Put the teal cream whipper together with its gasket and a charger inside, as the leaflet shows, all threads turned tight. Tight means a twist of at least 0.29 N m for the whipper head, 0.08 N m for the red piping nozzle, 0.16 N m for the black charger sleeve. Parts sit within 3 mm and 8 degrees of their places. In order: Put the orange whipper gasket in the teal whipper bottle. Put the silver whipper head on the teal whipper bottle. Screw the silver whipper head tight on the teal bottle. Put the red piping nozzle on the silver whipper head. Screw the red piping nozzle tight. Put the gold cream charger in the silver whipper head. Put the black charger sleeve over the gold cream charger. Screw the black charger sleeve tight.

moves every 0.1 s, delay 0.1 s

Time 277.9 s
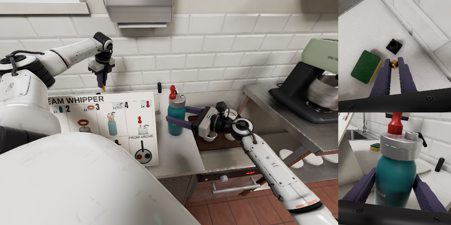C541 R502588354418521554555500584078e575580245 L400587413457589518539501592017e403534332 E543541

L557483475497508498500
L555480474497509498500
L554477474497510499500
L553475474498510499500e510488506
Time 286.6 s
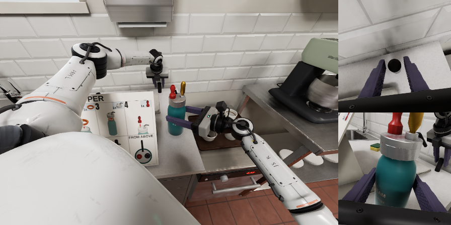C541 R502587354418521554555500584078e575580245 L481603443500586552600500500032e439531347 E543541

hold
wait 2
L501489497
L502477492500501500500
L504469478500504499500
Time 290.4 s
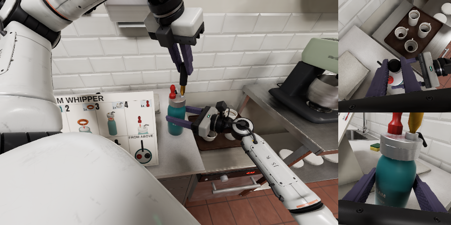C541 R502587354418521554555500584078e575580245 L513542354531586541580500440026e421508336 E543541

L500519499
L500515500
L500510500
L500507500
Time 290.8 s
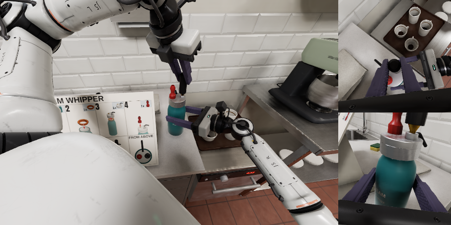C541 R502587353418521554555500584078e575580245 L513550353531585542580500440026e420510336 E543541

L500505500
L500504500
L500503500
L500504500
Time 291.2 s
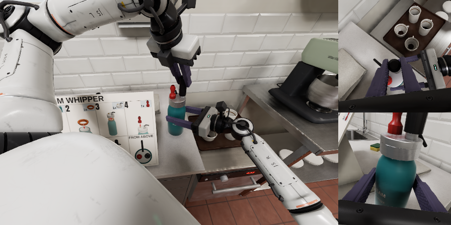C541 R502587354418521554555500584078e575580245 L513552354531585542580500440026e419511336 E543541

hold
hold
L500504500499500501510
hold
hold
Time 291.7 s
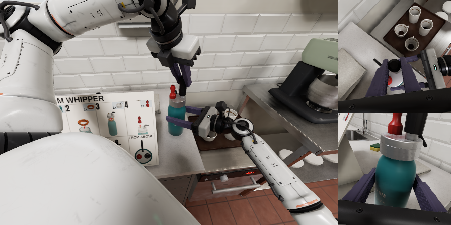C541 R502587354418521554555500584078e575580245 L513552354531586542580500440026e419511337 E543541

hold
hold
hold
L499499499496500503500
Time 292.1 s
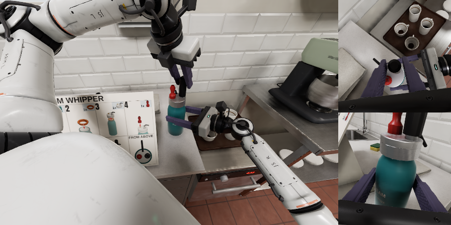C541 R502587353418521554555500584078e575580245 L513553353530586541580500440036e420511337 E543541

L497497498488500509500
L497496497483500513500
L498497497481500514500
L498497497481500514500
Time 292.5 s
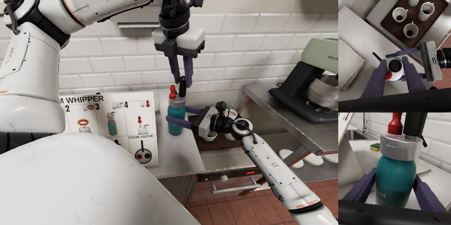C541 R502587354418521554555500584078e575580245 L512552352518595524580500440036e425508338 E543541

L499498498481500514500
L499498499485488510500e528490501
L499499500493468504500
L499499500499454501500
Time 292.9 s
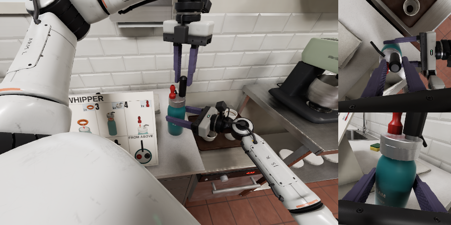C541 R501587353418521554555500584078e575580245 L511551352500600500588500452036e439503339 E543541

L500500500500450500500
L501500501500450500500e499491495
L500500501500449500500
L500500500501449500500
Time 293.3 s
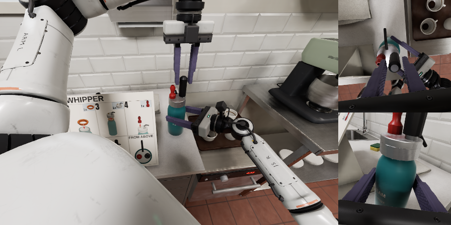C541 R502587353418521554555500584078e575580245 L511551352500600499597500525036e439500338 E543541

L500501500500450500500
L500500500500460500481
L500500500500478500500e500494496
L500500500500492500500
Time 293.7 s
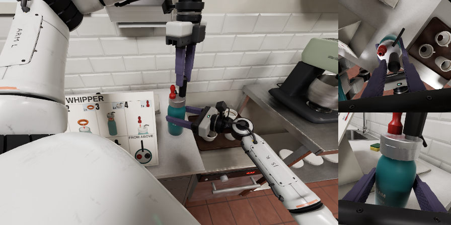C541 R502587354418521554555500584078e575580245 L511551352500600500562500578036e439498336 E543541

L500500500
hold
hold
hold
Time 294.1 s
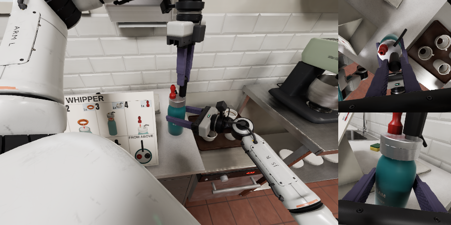C541 R502587354418521554555500584078e575580245 L511551352500600500559500580026e439497335 E543541

hold
L500501500500525500500
L500501500500549500500
L500501501500558500500
L500501501500558500500e500508505
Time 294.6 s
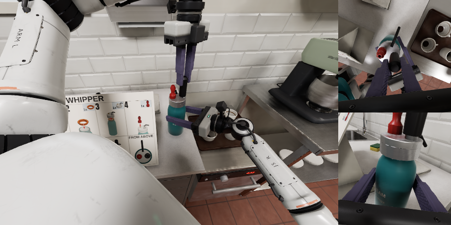C541 R502587354418521554555500584078e575580245 L511551352500600500584500554026e439499336 E543541

L500501500500558500500
L500501500501559500500
L500501501501559500500e501507504
L499501501500558500500
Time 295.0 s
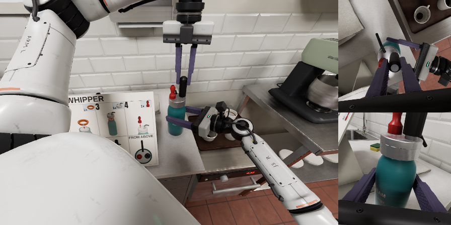C541 R502587354418521554555500584078e575580245 L512551352500600500595500469026e440503339 E543541

L499501501500558500500
L499501501501559500500e501506503
L499501501501559501500
L499501501501559501500
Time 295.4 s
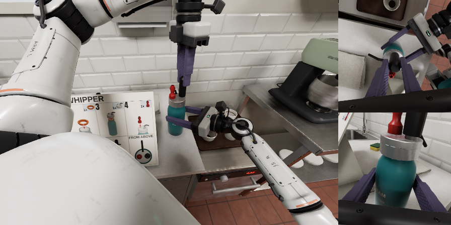C541 R501587354418521554555500584078e575580245 L512551352501600499536499407026e440506340 E543541

L499501501501558500500
L499501502501558500500e500504502
L499501502501559500500e499496498
L500502502501559500500
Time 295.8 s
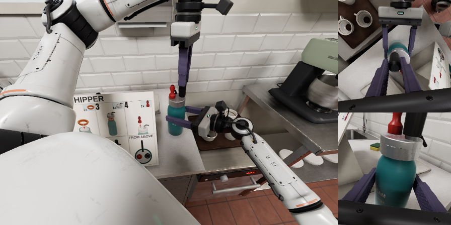C541 R501587354418522554555500584078e575580245 L512551351500600499451499413026e441508342 E543541

L500502501502558500500
L500502502501558500500e499500500
L500502502501559500500e498496498
L500501502501559500500
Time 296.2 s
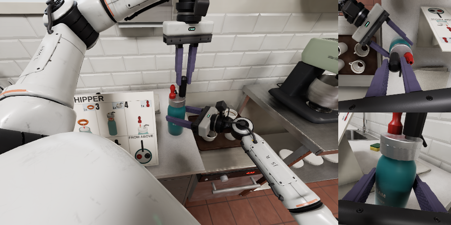C541 R502587354418521554555501584078e575580245 L511551351500600499401500483026e441508342 E543541

L500502502501558500500e499501500
L500501502501558500500e498496498
L500501501501558500500
L500501501501555500510
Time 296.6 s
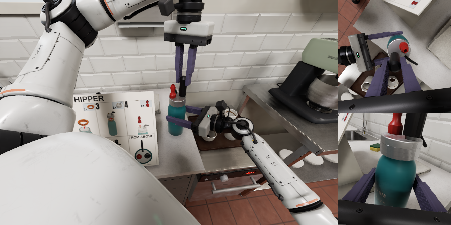C541 R502587354418521554555501584078e575580245 L511551352500600499425500566026e441508341 E543541

L500501502501537500500
L500501502501517500500
L501501500500506500500
hold
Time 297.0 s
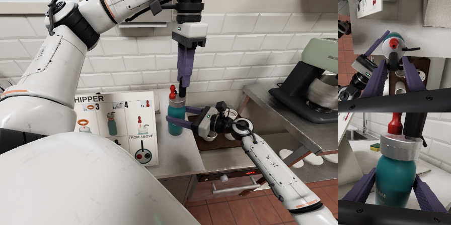C541 R502587353418521554555500584078e575580245 L511551352500600500472500596036e441510342 E543541

hold
hold
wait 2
L500499500500475500500e498494497
L500499500500451500500
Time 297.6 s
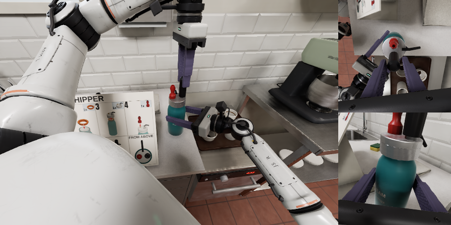C541 R502587354418521554555500584078e575580245 L511551352500600500473500596036e441510342 E543541

L500499500500443500500
L500500500500442500500e497494497
L500500500500442500500
L500500500500442500500e497492496
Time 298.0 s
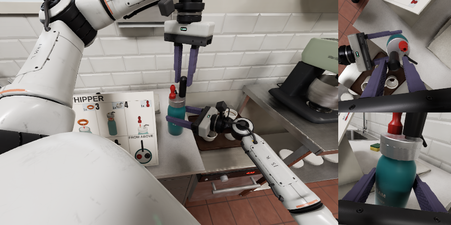C541 R502587353418521554555500584078e575580245 L511551352500600500412500548036e441507341 E543541

L500500500500442500500
L500500500500442499500
L500500500500442499500e497492495
L499500500500441500500
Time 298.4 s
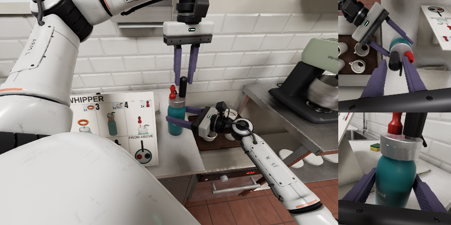C541 R502588354418521554555500584078e575581245 L512551352500600500407500463036e440504340 E543541

L500499500500441500500
L500500500500442500500
L500500500500442499500e499491495
L500500500500442499500
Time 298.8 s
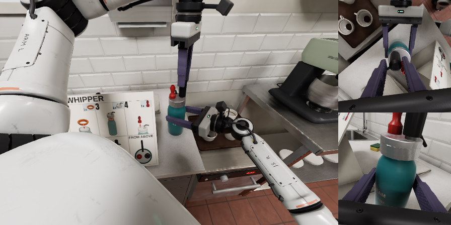C541 R502587354418521554555500584078e575580245 L511551352499600500470500405036e439501338 E543541

L500500500500442500500
L500500500500442500500e500490493
L500500500500442500500
L500500500500442499500
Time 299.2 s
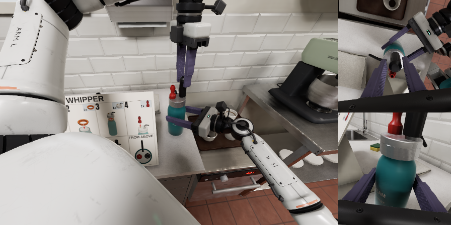C541 R502587353418521554555500584078e575580245 L511551352500600500554500416036e439496335 E543541

L500500500500442500500
L500500500500442500500
L500500500500442500500e500496497
L500500500500442500500e500501501
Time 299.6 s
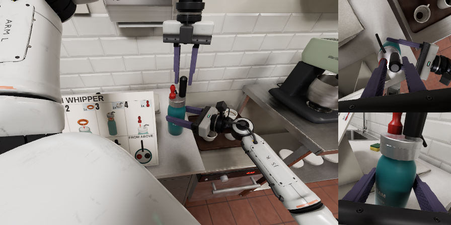C541 R502587354418521554555500584078e575580245 L511551352500600500599500488036e439493333 E543541

L500500500500442500500
L500500500500442500500e500501501
L500500500500442500500
L500501500500446500481
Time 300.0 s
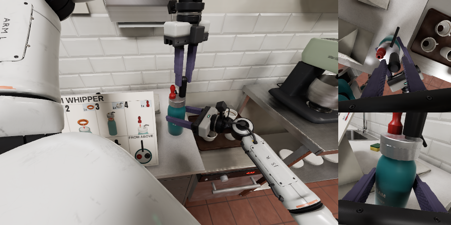C541 R502587354418521554555500584078e575580245 L511551352500600500572500569036e439493333 E543541

L500500500500464500500
L500500500500484500500
hold
hold
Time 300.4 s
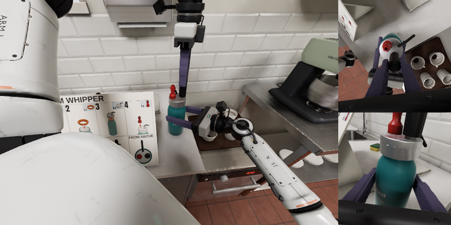C541 R502587354418521553555500584078e575580245 L511551352500600500525500597026e439491332 E543541

hold
hold
hold
L500500501500524500500
L500500501500549500500
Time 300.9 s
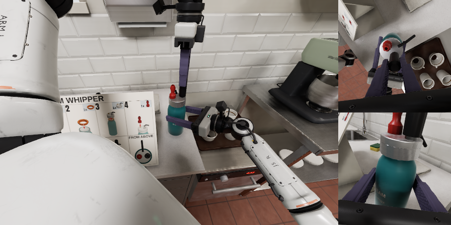C541 R502587354418521554555500584078e575580245 L511551352500600500529500596026e439491332 E543541

L500500501500558500500e499509506
L500500500501558500500
L500500500501558500500
L500500500500558500500
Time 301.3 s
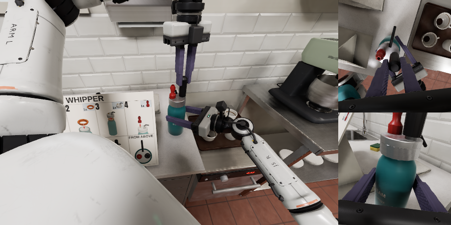C541 R502587354418521554555500584078e575580245 L511551352500600500592500540026e439495334 E543541

L500500501500558500500e500507505
L500500500500558500500
L500500500500558500500
L500500500501558500500
